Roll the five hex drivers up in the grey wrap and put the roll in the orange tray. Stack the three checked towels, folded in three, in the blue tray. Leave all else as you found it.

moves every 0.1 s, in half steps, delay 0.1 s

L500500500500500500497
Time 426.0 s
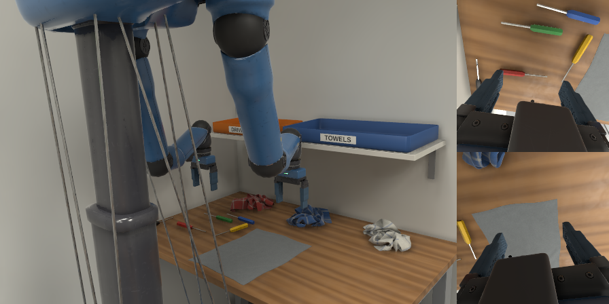C511 R552615585500600500571500430094e526555509 L474610634500600500571500430094e443564562

R500500492500496500500 L492500500
R504500479500488500497 L479502496502500502492
R506500464500480500500 L466506495503500503500
R506500454500474500500 L457508493503500505495
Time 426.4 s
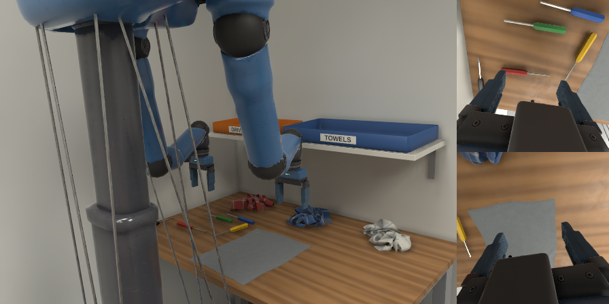C511 R553615582500600500576500435091e526556507 L471611634499600501571501430086e442565561

R507502447500470500500 L452508494505500505500
R508504445500468500495 L452512494505500505495
R507504447500468500500 L452512496505500505500
R507504447500470500500 L454512496505500505495
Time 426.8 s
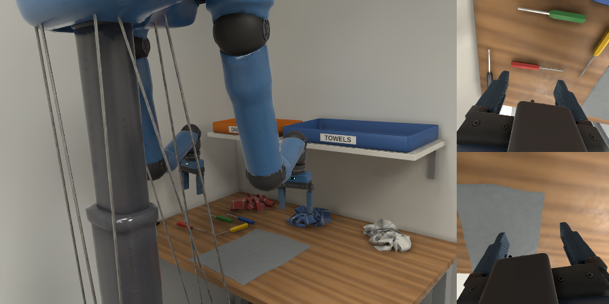C511 R555615570500600500589500454086e524561498 L461613633496600504571506430076e439566556

R507504447500470500500 L456514497505500505500
R505504448500470500496 L456514497505500505495
R505504448498470498500 L456514497505500505500
R507504447498470498500 L458516497503500505495
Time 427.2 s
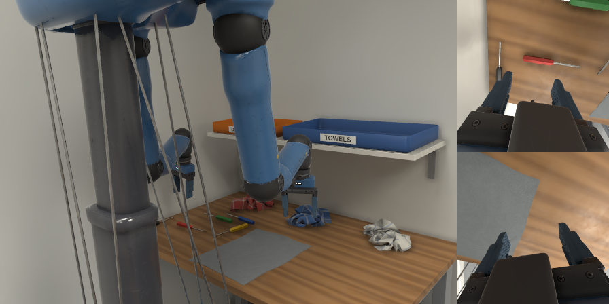C511 R556616558500600500597500476082e521564487 L451616633492599508571511430066e437566551

R505504450500470500500 L461516498503500505500
R505504450500468500496 L461516498506500507495
R505504448500468500500 L463518500506500507500
R503506448500470500497 L464518502505500505495
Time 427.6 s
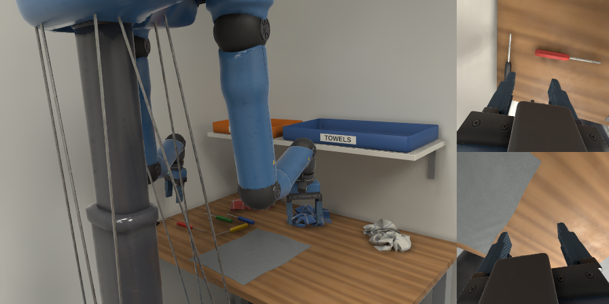C511 R557617547500600500600500501078e518566479 L442620632488599512570517431056e435567547

R503506448500470500500 L466518501505500505500
R505506448500470500497 L467518499505500505495
R503506448498470498500 L467518501505500505500
R503506448498470498497 L468518503503500505496
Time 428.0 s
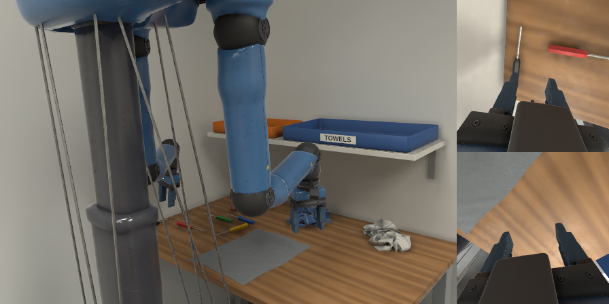C511 R558618535500600501597500524072e514567470 L434624633485598515570522432046e435567544

R503506450500468500500 L470520503503500503500
R501506451500468500496 L472522504505500503496
R501506449500470500500 L472524504505500505500
R501508449500470500497 L472526502503500505496
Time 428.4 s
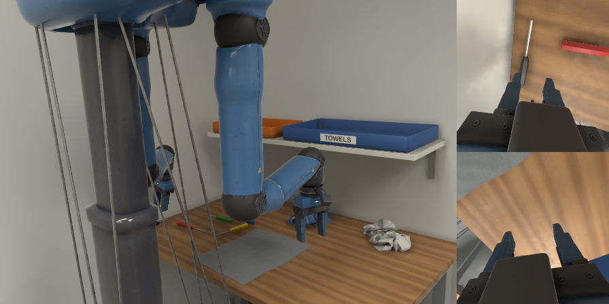C511 R558620524500600500588500547065e508567463 L427629634482597518569526432038e435567543

R501508449500470500500 L474526504503500503500
R501508451500470498500 L477526505503500503500
R499508457498472498500 L480522504503500503500
R499506467498480500500 L486518503
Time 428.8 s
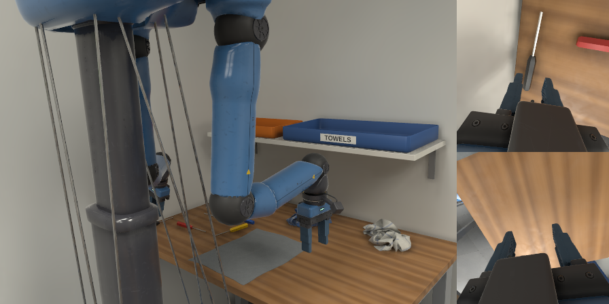C511 R558622513500600500575500566062e502566457 L422635635479596520568529433034e435567544

R500502480500488500500 L492510502502500502500
R500500492500494500497 L496502501502500502497
R500500498500500500497
R500500500500502500497
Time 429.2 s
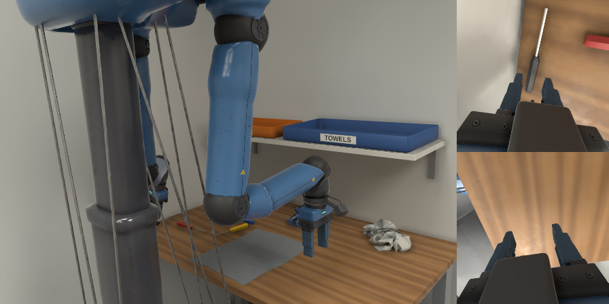C511 R558622509500600500570500572062e499565455 L420637635478595522568531433034e435567544

hold
hold
hold
L498510502
L497520505
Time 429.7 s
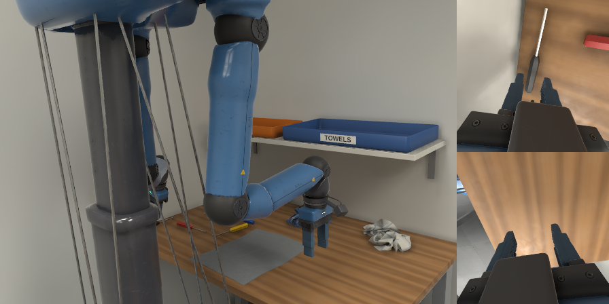C511 R558622509500600500570500571059e499565455 L420637635478595522568531433031e435567544

L493528506
L492532508
L492528508
L495520503
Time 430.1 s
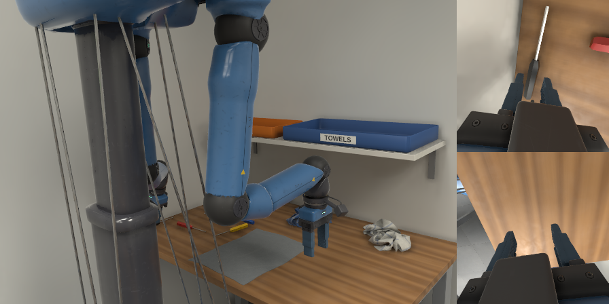C511 R558622509500600500570500571059e499565455 L419643636478595522568531433031e434567546

R500500500 L498510500
hold
hold
L500500500
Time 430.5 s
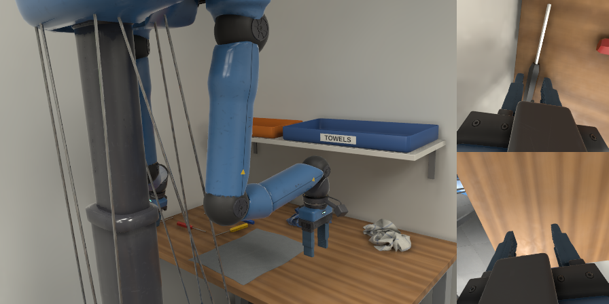C511 R558622509500600500570500571059e499565455 L418646637478595522568531433031e434567548

L498502500
L498504502
L500504502
L500504500
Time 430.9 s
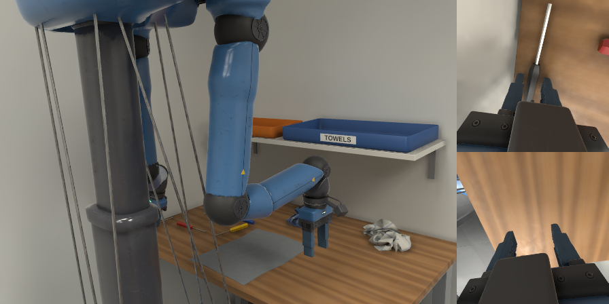C511 R558622509500600500570500571059e499565455 L418646637478595522568531433031e434567548

L500504500
L500504500
L500504500
L498504500
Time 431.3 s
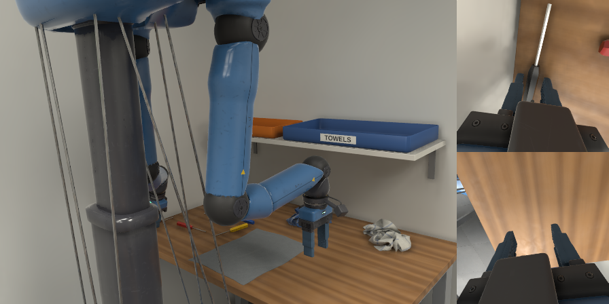C511 R558622509500600500570500571059e499565455 L418647637478595522568531433031e434567549

L498504500
L500500500
hold
hold
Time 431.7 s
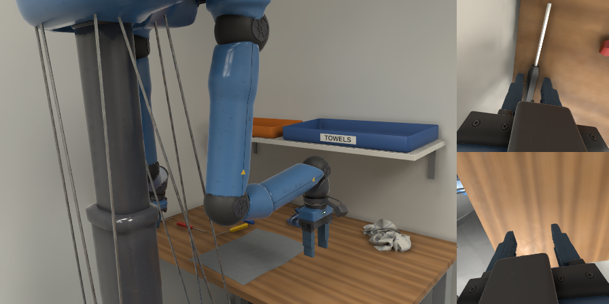C511 R558622509500600500570500571059e499565455 L418648637478595522568531433031e434567549

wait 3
L500500500500500500469
L498500500
hold
hold
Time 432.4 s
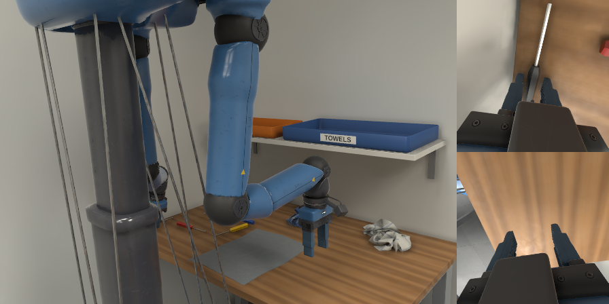C511 R558622509500600500570500571059e499565455 L418648637478595522568531433031e434567549

L500500500
hold
hold
hold
L500502500
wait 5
L502490498
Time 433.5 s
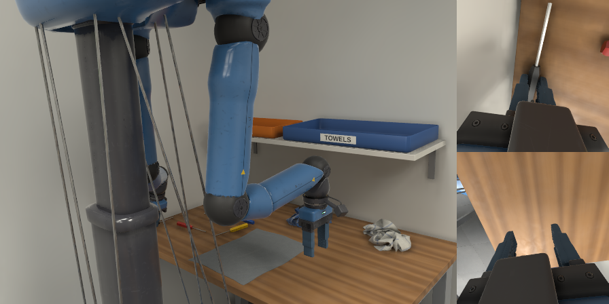C511 R558622509500600500570500571059e499565455 L418648637478595522568531433018e434567549

L505476495
L512464489500502500500
L522458479500504500500
L541458462500514500500
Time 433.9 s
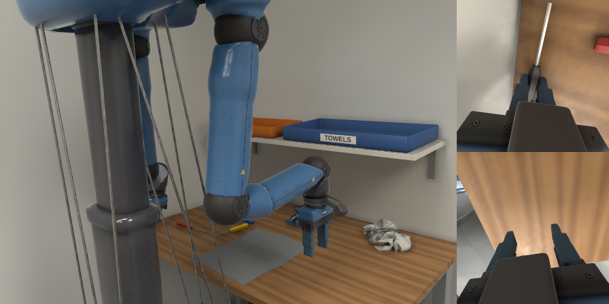C511 R558622509500600500570500571059e499565455 L419643636478595522567531433018e434567546

L558464448500524500500
L565474441500528500500
L565484441500528500500
L556494449500526498500
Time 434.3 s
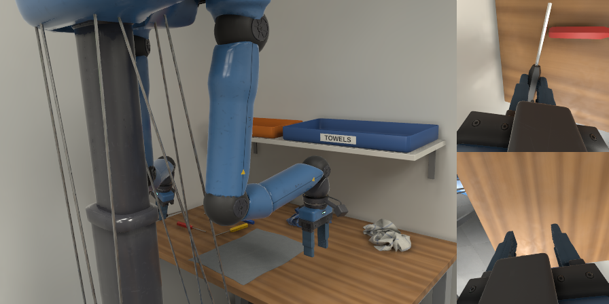C511 R558622509500600500570500571059e499565455 L430635626481595525556531423018e434566532

L532500470500518498500
hold
hold
L500500502
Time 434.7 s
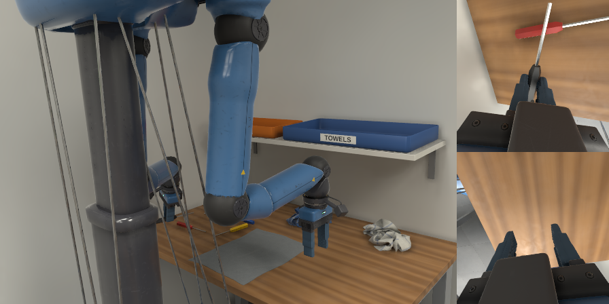C511 R558622509500600500570500571059e499565455 L438634618485595527546531417018e431565525

hold
L504498499500502500500
L518498496500508500500
L535500492500516500500
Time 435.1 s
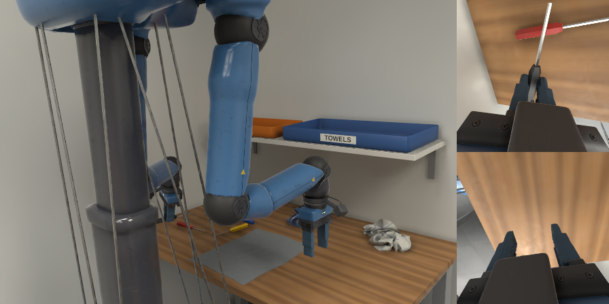C511 R558622509500600500570500571059e499565455 L438634618485595527545531416018e431565525

L555500488500524500500
L566500485500530500500
L569500481500532500500
L569500477500532498500
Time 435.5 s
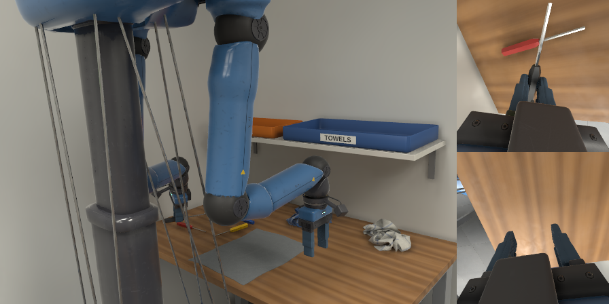C511 R558622509500600500570500571059e499565455 L452634615490595530527531409018e427565525

L563500472500532498500
L557498469500532500500
L552498466500532500500
L549500461500532498500
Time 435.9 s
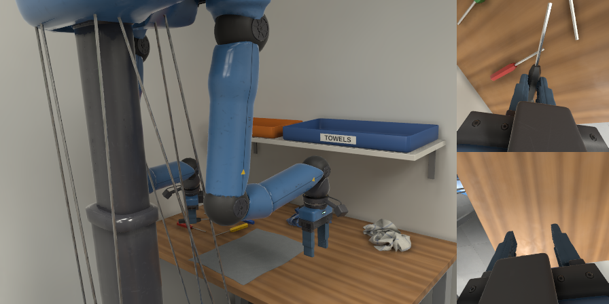C511 R558622509500600500570500571059e499565455 L464634610497595531507531405018e424564525

L544502458498532498500
L542502456498532500500
L542502456500532500500
L541502454500532498500
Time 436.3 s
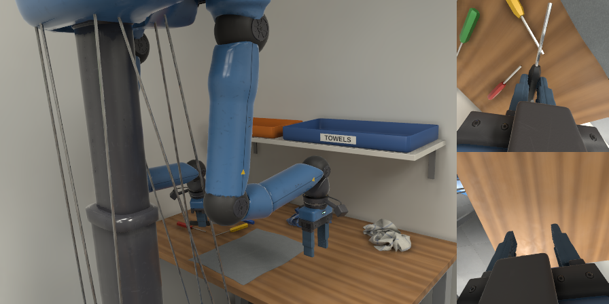C511 R558622509500600500570500571059e499565455 L474635600504595530483531406018e418564524

L541504452500532498500
L539504453500532500500
L536506451500532500500
L538506449498532498500
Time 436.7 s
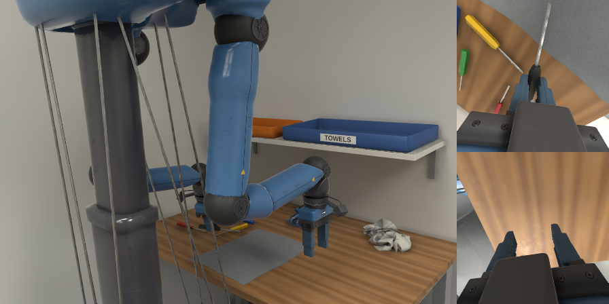C511 R558622509500600500570500571059e499565455 L483635590512595529461531413018e413563526

L537508443498528498500
L535510435500524500500
L531516426500520500500
L526520423498518500500
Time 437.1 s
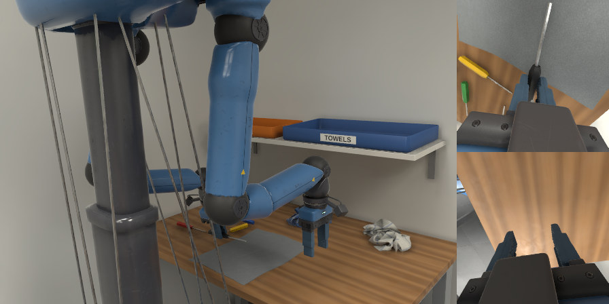C511 R558622509500600500570500571059e499565455 L491637577518595525443531424018e409562531

L520522434498516498500
L514524454500514498500
L508524472
L505522487
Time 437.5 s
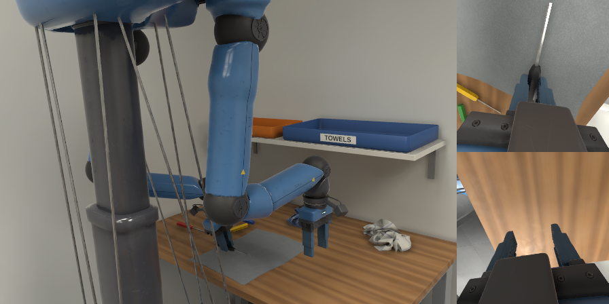C511 R558622509500600500570500571059e499565455 L495643562522595523433531432018e408563539

L503518495
L502514498
hold
hold
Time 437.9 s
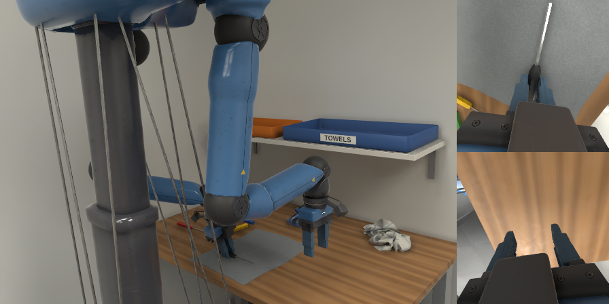C511 R558622509500600500570500571059e499565455 L496647560522595522434531432018e409563540

hold
L500500500500500500510
hold
hold
hold
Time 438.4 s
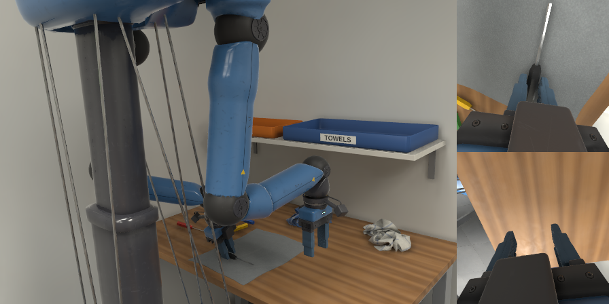C511 R558622509500600500570500571059e499565455 L496647561522595522434531432027e409563540

hold
hold
hold
hold
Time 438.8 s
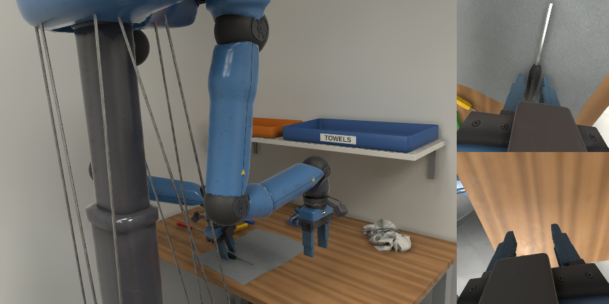C511 R558622509500600500570500571059e499565455 L496647561522595522434531432028e409563540

L495488497
L493478495
L495472497498500502500
L497472505497500503503
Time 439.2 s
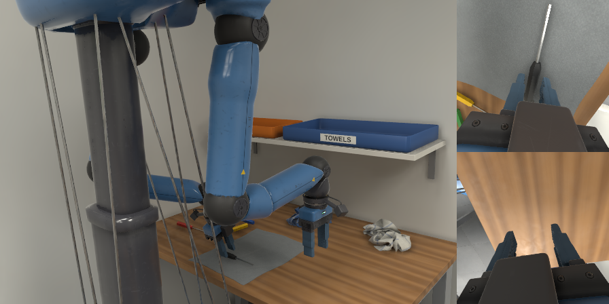C511 R558622509500600500570500571059e499565455 L495644560521595522433531432028e407563540

L496474529493500506500
L492478557492498508505
L491482580490498510500
L490486594490498510500
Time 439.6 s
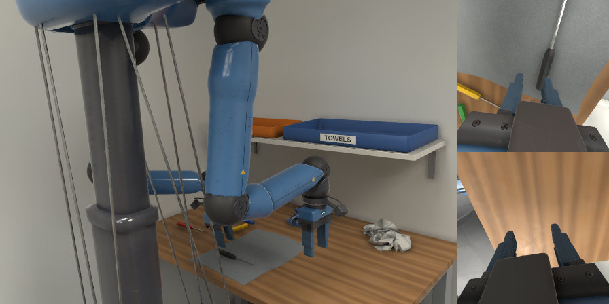C511 R558622509500600500570500571059e499565455 L494638569517597517433524430033e409563535

L491492598492498508500
L492496596492500508500
L494498595493500508500
L495500597495498507503
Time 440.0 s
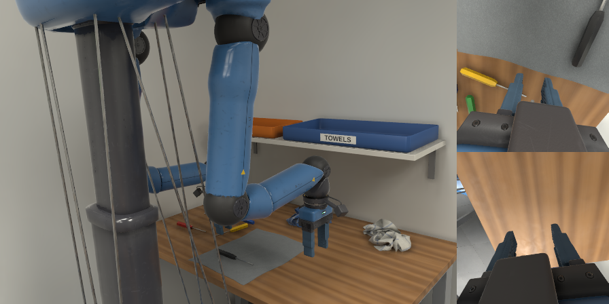C511 R558622509500600500570500571059e499565455 L492637590511599510432514428033e423566534

L496502601497498507500
L496502605497498505500
L496500603495498505500
L498500601495500507500
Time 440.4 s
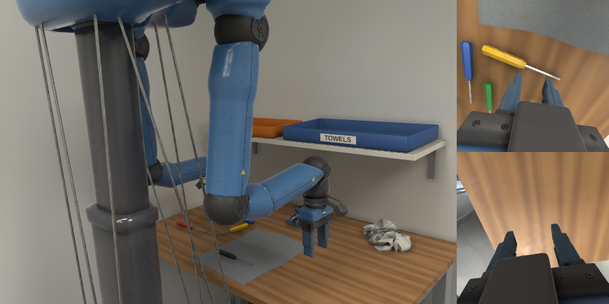C511 R558622509500600500570500571059e499565455 L492637613507600506432509427036e437567545

L497502597497500507500
L497502589497498505500
L494502577495498505500
L494502567
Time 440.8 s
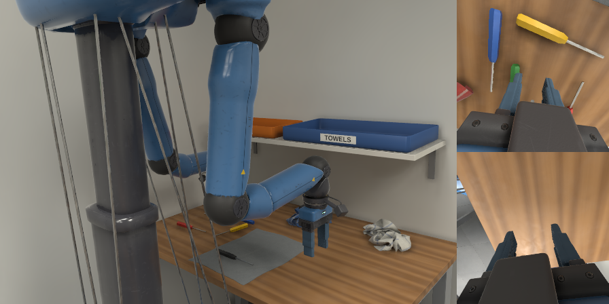C511 R558622509500600500570500571059e499565455 L491638634502600502433503426036e448563563

L493510553498500502500
L492518539498500502500
L495522526
L497520515
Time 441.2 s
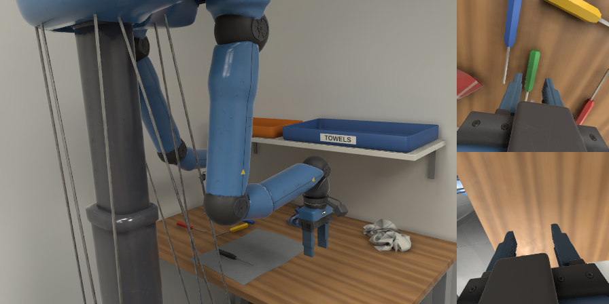C511 R558622509500600500570500571059e499565455 L490641645500600500433500426036e453558577

L499512504
hold
L500500498
L500500500
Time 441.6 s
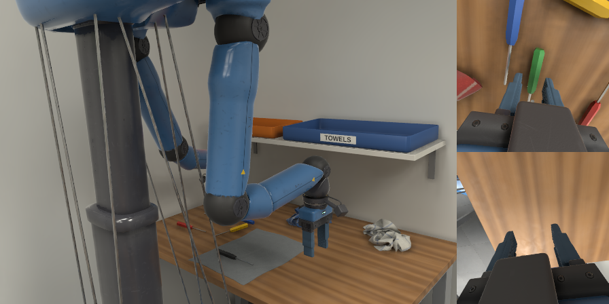C511 R558622509500600500570500571059e499565455 L489643646500600500433500426036e454557579

hold
hold
L500504500
L500512500500500500497
L500518498
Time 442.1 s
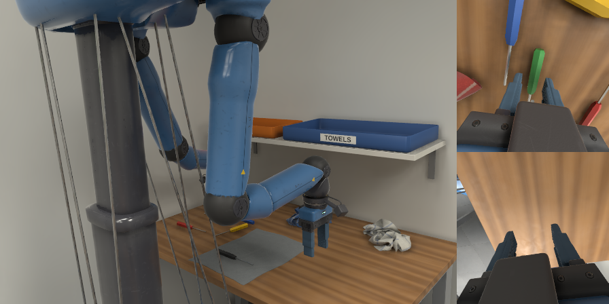C511 R558622509500600500570500571059e499565455 L489644646500600500433500426036e454557580

L500520498
L500518500
L500512500
L498506500
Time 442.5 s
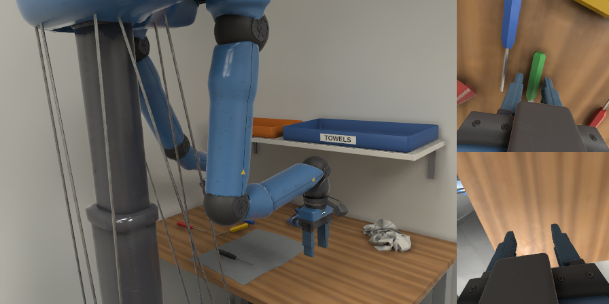C511 R558622509500600500570500571059e499565455 L489648646500600500433500426033e455555581

hold
hold
hold
L500500498
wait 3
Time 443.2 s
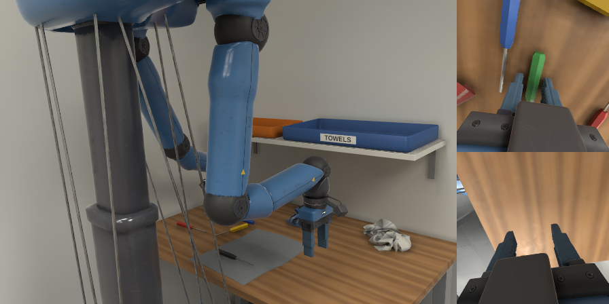C511 R558622509500600500570500571059e499565455 L489649646500600500433500426033e455555582

L500500500500500500467
hold
hold
hold
hold
